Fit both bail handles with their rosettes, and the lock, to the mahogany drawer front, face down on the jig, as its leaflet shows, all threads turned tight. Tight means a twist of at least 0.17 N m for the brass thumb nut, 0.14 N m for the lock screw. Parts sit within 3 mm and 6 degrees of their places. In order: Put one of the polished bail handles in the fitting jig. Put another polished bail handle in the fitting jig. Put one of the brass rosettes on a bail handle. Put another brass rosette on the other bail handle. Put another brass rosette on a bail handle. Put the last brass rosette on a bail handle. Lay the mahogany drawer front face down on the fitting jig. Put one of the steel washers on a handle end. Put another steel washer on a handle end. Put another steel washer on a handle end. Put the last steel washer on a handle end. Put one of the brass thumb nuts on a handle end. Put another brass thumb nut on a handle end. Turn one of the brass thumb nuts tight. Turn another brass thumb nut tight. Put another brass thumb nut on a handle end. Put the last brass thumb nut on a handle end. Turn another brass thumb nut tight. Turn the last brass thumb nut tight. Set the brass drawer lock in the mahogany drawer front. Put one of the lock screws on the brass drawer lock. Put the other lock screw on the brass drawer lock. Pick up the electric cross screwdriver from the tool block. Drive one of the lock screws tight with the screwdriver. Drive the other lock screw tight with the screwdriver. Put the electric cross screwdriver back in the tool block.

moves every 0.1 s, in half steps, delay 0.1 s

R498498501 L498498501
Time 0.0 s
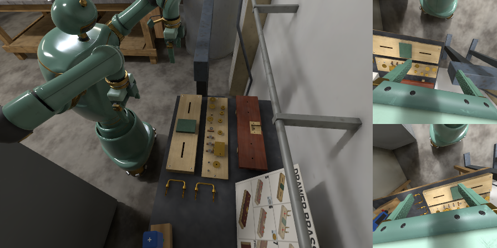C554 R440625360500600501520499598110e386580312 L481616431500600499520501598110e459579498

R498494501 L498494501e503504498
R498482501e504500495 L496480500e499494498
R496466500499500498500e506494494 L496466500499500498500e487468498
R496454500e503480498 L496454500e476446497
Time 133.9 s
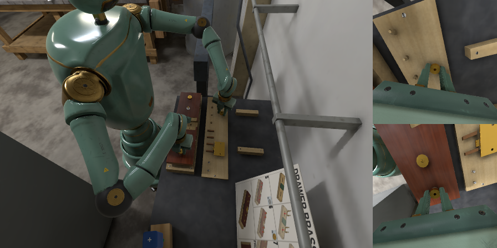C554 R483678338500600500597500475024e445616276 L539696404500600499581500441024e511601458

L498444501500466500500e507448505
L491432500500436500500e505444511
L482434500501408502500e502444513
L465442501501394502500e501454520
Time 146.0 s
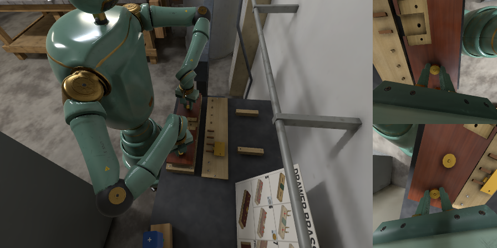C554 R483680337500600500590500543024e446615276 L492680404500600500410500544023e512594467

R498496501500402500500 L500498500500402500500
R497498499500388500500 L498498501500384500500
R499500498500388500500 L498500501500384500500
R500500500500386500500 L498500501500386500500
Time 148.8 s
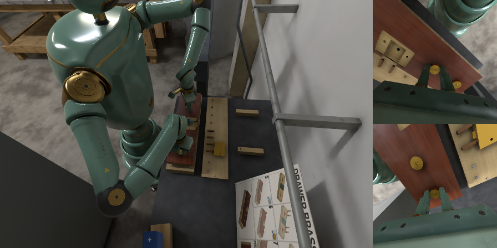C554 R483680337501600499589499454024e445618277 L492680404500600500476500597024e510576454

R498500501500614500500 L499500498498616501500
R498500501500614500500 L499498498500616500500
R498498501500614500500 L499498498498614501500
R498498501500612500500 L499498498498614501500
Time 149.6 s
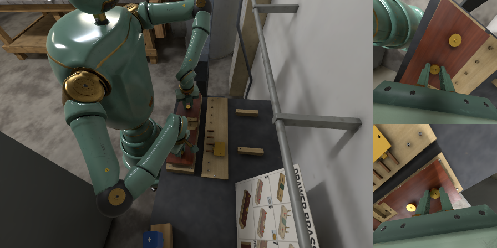C554 R483680337500600499441500419024e445617276 L492680404500600501600500508024e512582459

R498498501500612500500 L497498499498614501500
R498498501500614500500 L497498499498614501500
R498498501502614499500 L497498499498614501500
R498498501502612499500 L497498499498614501500
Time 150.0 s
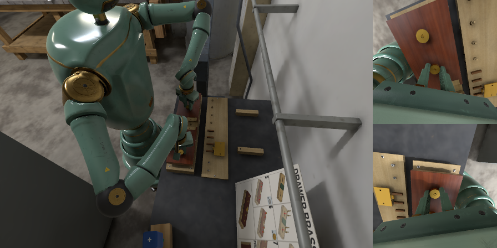C554 R483680337500600499400500492024e446616276 L492680404501600500570500429024e512585461

R498498501500612500500 L497498499500614500500
R498498501500612500500 L499498498500614500500
R498498501500614500500 L499498498500614500500
R498498501500614500500 L499498498500614500500
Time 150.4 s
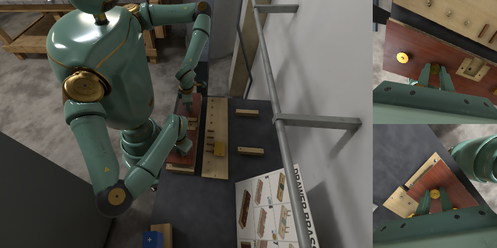C554 R483680337500600500421500562024e446616276 L492680404501600500502500400024e512588463

R498498501500612500500 L499498498500614500500
R500498500500612500500 L499498498500614500500
R500498500499614498500 L500498500500614500500
R500498500499614498500 L499498498500614500500
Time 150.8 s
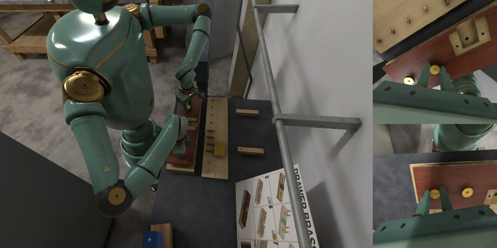C554 R483680337500600500507500600024e446615276 L492680404501600500418500442024e512591464

R500498500500612500500 L499498498500614500500
R500498500500612500500 L499498498498614501500
R498498501500598500510 L499498498498596501510
R498498501500518500500 L499498498500518500509
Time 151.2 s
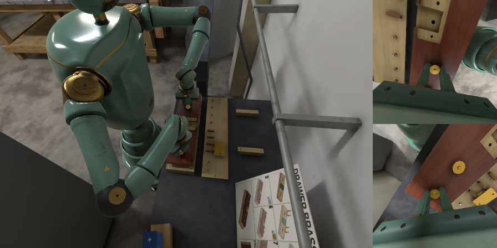C554 R483680337500600500579500561026e446615276 L492680404500600500403500523025e512593466

R497498499500432500500 L498498501500432500500
R499500498500394500500 L499498503500392500500
R500500500500386500500 L499500503500386500500e500482491
R500500500500386500500 L500500500500386500500
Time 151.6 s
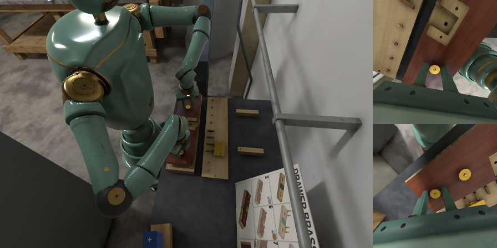C554 R483680337500600500552500585034e446615276 L492680404500600500401500486033e512592466

R500498500500388500500 L499498498500386500500
R500498500500388500500 L498500501500386500500
R500498500500386500500 L498500501500386500500
R498500501499386498500 L500498500500386500500
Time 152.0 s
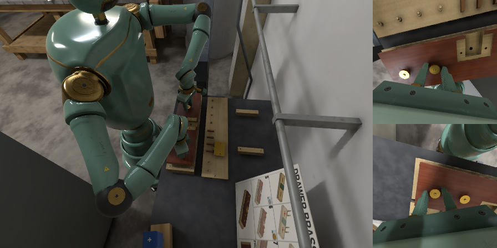C554 R483680337500600500459500591034e446615276 L492680404500600499456500410033e512589464

R498500501499388498500 L500498500502386499500
R500500500500388500500 L498500501500386500500
R500500500500388500500 L498500501500386500500
R498498501500386500500 L500498500501386502500
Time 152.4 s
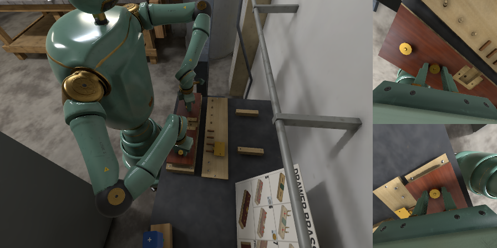C554 R483680337500600500404500528034e446616276 L492680404500600500540499408033e512587462

R500498500498386501500 L500498500500388500500
R500500500500388500500 L498500501500388500500
R500500500500388500500 L498500501500386500500
R500498500500388500500 L500498500500386500500e497482486
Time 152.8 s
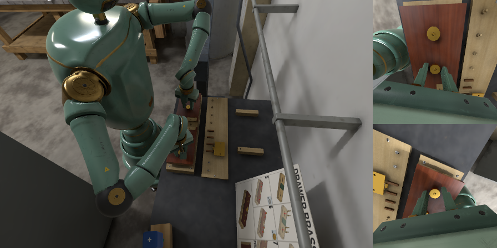C554 R483680337500600500416500446034e446616276 L492680404500600500596500471033e512584461

R498498501500386500500 L500498500501386502500
R498498501500386500500 L500498500501386502500
R500500500500388500500 L498500501500386500500
R500500500500388500500 L498500501500386500500
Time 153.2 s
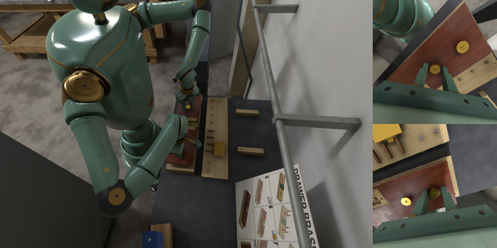C554 R483680337500600500487500401034e445616276 L492680404500600500584500554033e511581458

R498500501500388500500 L499498498500386500500
R498498501500388500500 L500498500500388500500
R500498500500388500500 L498500501500388500500
R500498500500388500500 L498500501500386500500
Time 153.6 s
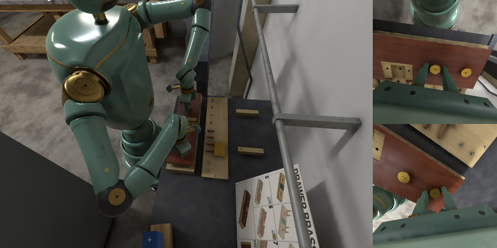C554 R483680337500600499566499425034e445617277 L492680404500600499513501599033e511578456

R498500501500394500500 L500498500500394500500
R498500501500434500500 L500498500500434500500
R500498500500478500500
L500500500500496500500
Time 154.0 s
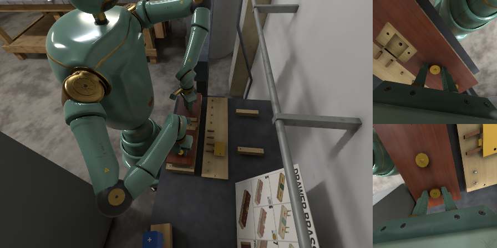C554 R483680337501600499597499477034e445617277 L492680404500600499453501588033e510576454

L500500500500500500500
R498500501500508500481 L498500501500510500481
R498502501502548499500 L498500501500550500500
R500502500502590499500 L500500500500592500500
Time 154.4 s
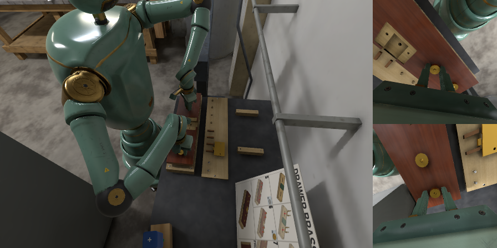C554 R483680337501600499595499470024e445617277 L492680404500600500460500592023e510576454

R498502501501610502500 L500502500500610500500
R498502501500614500500 L500502500500612500500
R498502501500614500500 L499500498500614500500
R498502501500614500500 L499500498500614500500
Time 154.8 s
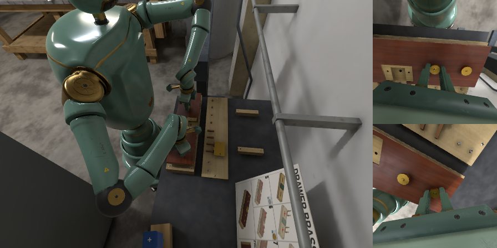C554 R483680337501600499544499410024e445617276 L492680404500600500540500592023e511578456

R498502501500614500500 L499500498498614501500
R498502501500614500500 L499500498498614501500
R498502501500614500500 L499500498498614501500
R498502501500614500500 L499500498500614500500
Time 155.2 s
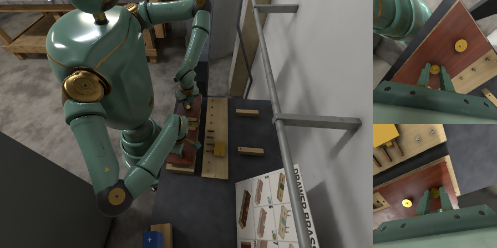C554 R483680337500600499460500408024e445617276 L492680404500600500596500529023e511581458

R498502501500614500500 L499500498500614500500
R498502501500614500500 L499500498498614501500
R498502501500614500500 L497500499498614501500
R498502501502614499500 L497500499500614500500
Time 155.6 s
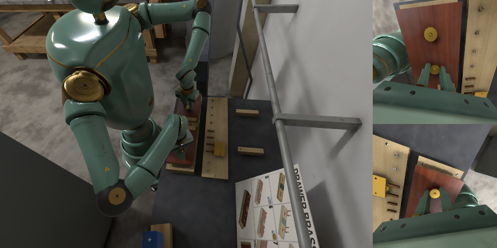C554 R483680337500600499405500470024e446616276 L492680404500600500584500446023e512584460

R498502501502614499500 L497500499500614500500
R498502501500614500500 L499500498501614502500
R498502501500614500500 L499500498501614502500
R498502501500614500500 L497500499498614501500
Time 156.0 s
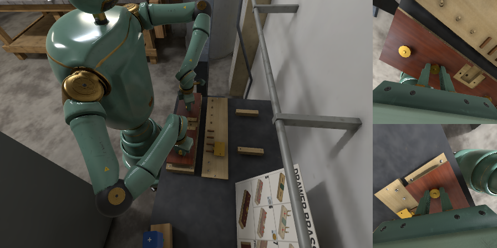C554 R483680337500600500415500553024e446616276 L493680404500600500513500401023e512587462

R498502501500614500500 L498500501498616501500
R498502501500614500500 L498500501500616500500
R498502501500616500500 L498500501498614501500
R498500501500614500500 L500500500498614501500
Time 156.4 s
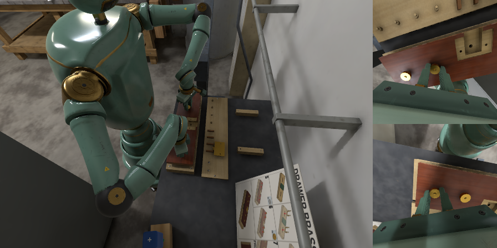C554 R483680337500600500485500599024e446615276 L492680404501600500432501427023e512589463

R498500501500614500500 L500500500500614500500
R498500501500614500500 L500500500500614500500
R498500501500612500500 L500500500498614501500
R498500501500598500510 L500500500498598501510
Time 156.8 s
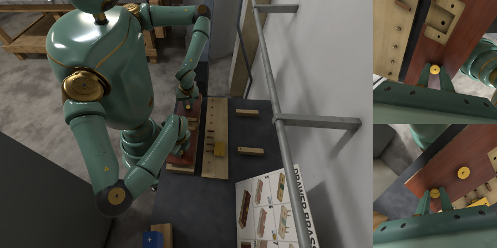C554 R483680337500600500565500576024e446615276 L492680404501600500400501505023e512592465

R498500501500518500500 L500500500500518500500
R498500501500432500500 L498500501500432500500
R500500500499394498500 L498498501500392500500
R500500500500388500500 L498498501500386500500
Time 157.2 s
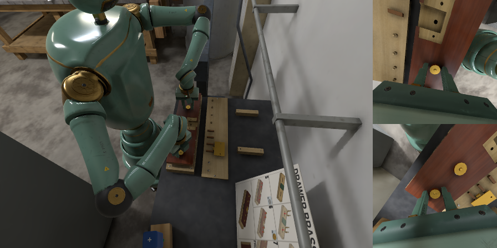C554 R483681337500600500561500579034e446615276 L492680404500600499400500499033e512593466

R500498500498386501500 L500500500500386500500
R500498500500386500500 L500500500500386500500
R500500500500388500500 L498500501500386500500
R499500498500388500500 L498498501500386500500
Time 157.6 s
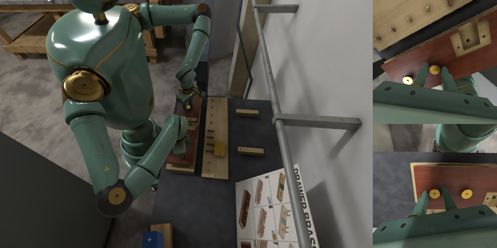C554 R483680337500600500479500598034e446615276 L493680404500600500436500423033e512590464

R500500500500388500500 L500498500500386500500e500482487
R500500500500386500500 L500500500500386500500
R500498500500386500500 L497500499501386502500
R498498501500388500500 L498498501501386502500
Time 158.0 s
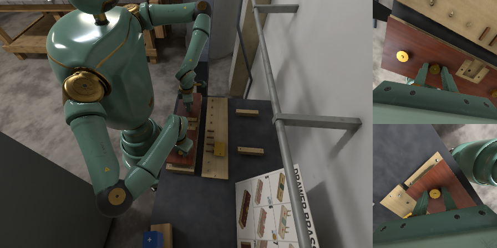C554 R483681337500600500412500548034e446616276 L492680404500600499518499402033e512587462

R498500501500388500500 L498498501500386500500
R500500500499388498500 L500500500502388499500
R500500500499388498500 L500500500500386500500
R500498500500388500500 L498500501500386500500
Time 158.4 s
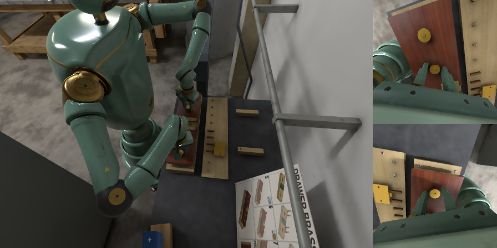C554 R483681337500600500403500475034e446616276 L492680404500600500581500441033e512585460

R500498500500386500500 L498498501501386502500
R500500500500386500500 L500498500500386500500
R498500501500388500500 L500500500500388500500
R498498501500388500500 L497500499500388500500
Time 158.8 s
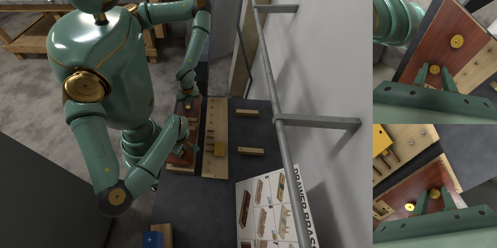C554 R483681337500600500465500406034e445617276 L492680404500600500594500534033e512582459

R498498501500388500500 L500498500500386500500
R498500501500388500500 L500498500500386500500
R500500500500386500500 L500500500501386502500
R500500500500386500500 L498500501500386500500
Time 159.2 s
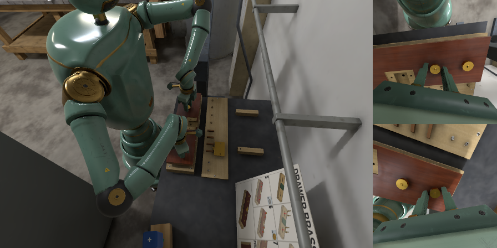C554 R483681337500600500548500412034e445617276 L492680404500600500536500593033e511579457

R500500500500388500500 L498498501500386500500
R498498501500404500480 L500498500500402500481
R498498501500484500500 L500500500500484500500
R498498501500568500500 L500500500500570500500
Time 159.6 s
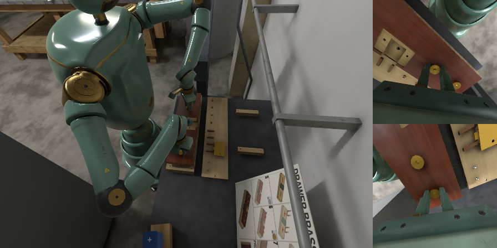C554 R483681337501600499594499465024e445618277 L492680404500600500465500594023e510577455

R498498501500606500500 L500500500500610500500
R500498500502614499500 L500500500498618501500
R500498500500614500500 L499500498498616501500
R500498500500614500500 L499500498497616499500
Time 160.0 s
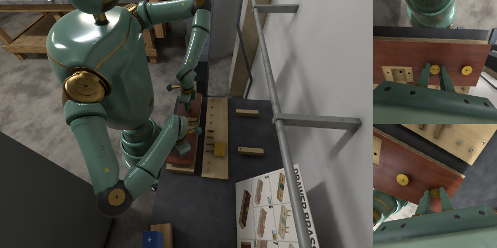C554 R483681337500600500542500409024e445617276 L492680404500600500543500590023e511579456

R498498501499614498500 L499500498497616499500
R498498501499614498500 L497500499500616500500
R500498500500614500500 L497500499500616500500
R500498500500612500500 L497500499498616501500
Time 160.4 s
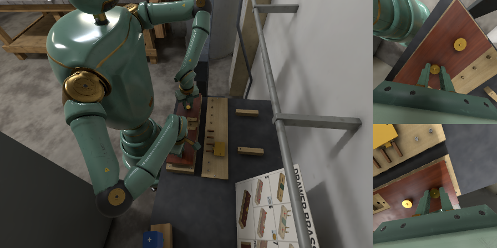C554 R483681337501600500458500409024e445617276 L492680404500600500597500524023e511582458

R500498500500612500500 L497498499498616501500
R498498501500614500500 L498498501500616500500
R498498501500614500500 L498498501500616500500
R498498501500614500500 L498498501500616500500
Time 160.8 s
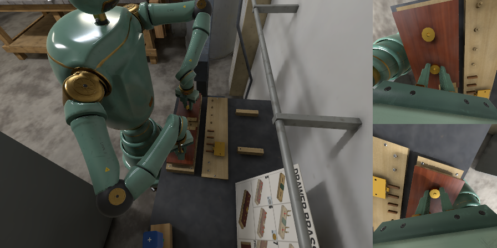C554 R483681337500600500404500473024e446616276 L492680404500600500580500441023e512585460

R498498501500614500500 L498498501500616500500
R498498501500614500500 L500498500500616500500
R498498501500614500500 L500498500500614500500
R498498501500614500500 L500498500500616500500
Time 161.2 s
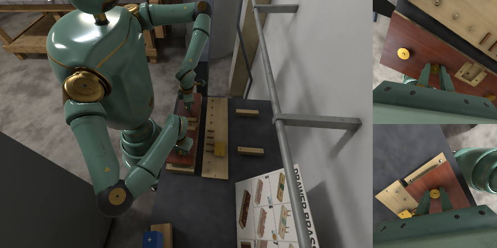C554 R483681337500600500417500556024e446616276 L492680404501600500505500400023e512587462

R498498501500612500500 L500498500500616500500
R498498501500614500500 L498498501500610500500
R498498501500614500500 L498498501500568500500
R498498501500606500500 L498498501500526500500
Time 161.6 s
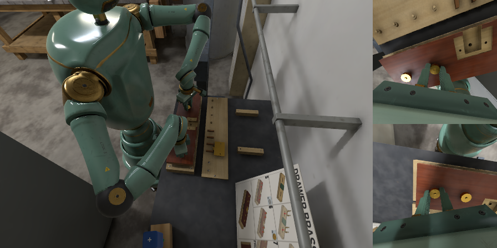C554 R483681337500600500488500599024e446615276 L492680404500600500432500426024e512590464

R500498500500568500500
R500498500500526500500
hold
hold
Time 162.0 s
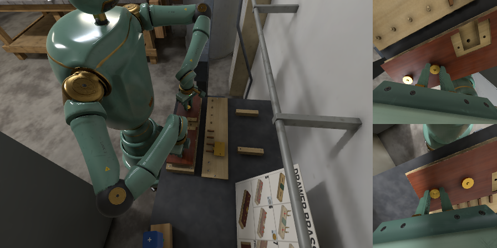C554 R483681337500600500527500596024e446615276 L492680404500600500429500430024e512590464

hold
R498498501500532500500 L500498500500530500500
R498498501500556500500 L500498500500554500500
R500498500500540500500 L498498501500540500500
R500498500500514500500 L498500501500516500500
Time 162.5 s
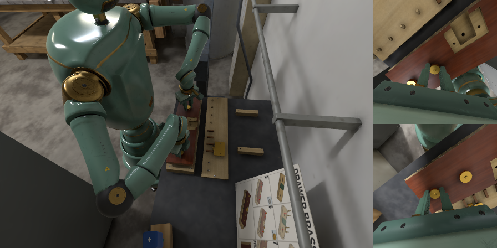C554 R483681337500600500549500587024e446615276 L493680404500600500414500448024e512591464

hold
hold
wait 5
R498498501499502498514 L498500501500500500515
hold
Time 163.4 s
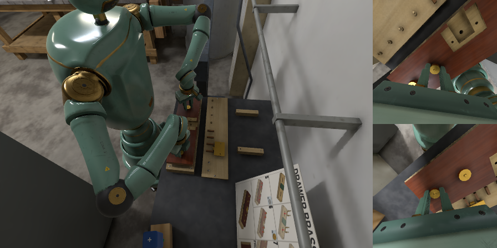C554 R483681337500600500551500586024e446615276 L493680404500600500413500451023e512591464

R500498500500500500500
R500500500
R511488504500498500540 L501486506
R530466507500494500540 L499462516
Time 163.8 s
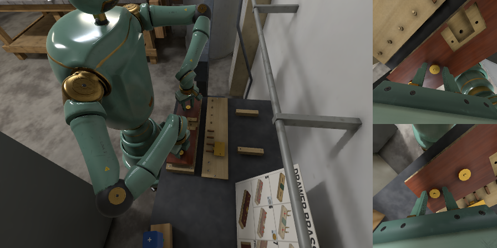C554 R483680337500600500552500586038e446615276 L492680404500600500413500451038e512591464

R558460514500486500521 L499446534
R587474522500478500500 L499440554
R603494528500474500500 L499440567
R607508528500474500500e563522556 L498442574
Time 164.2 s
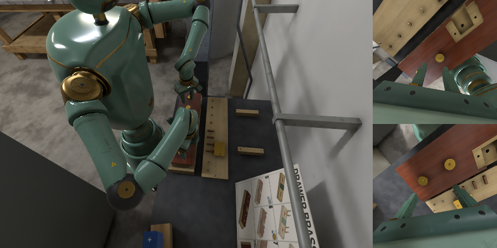C554 R495674340500600500543500590089e455613280 L492670411501600500413500451038e511583473

R603516525499474498500 L497448568
R601524524499474498500 L498456559
R593524522499476498500 L498472541
R573520518501482497500 L498488519
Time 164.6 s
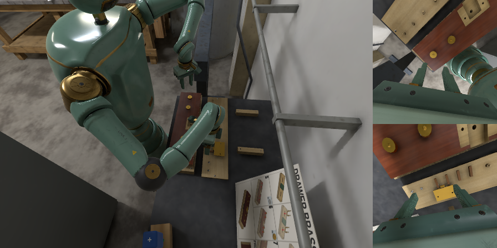C554 R518677346499600500524500597089e469618294 L492659426501600499413500451038e505574491

R547512510501488497500
R520504504
hold
hold
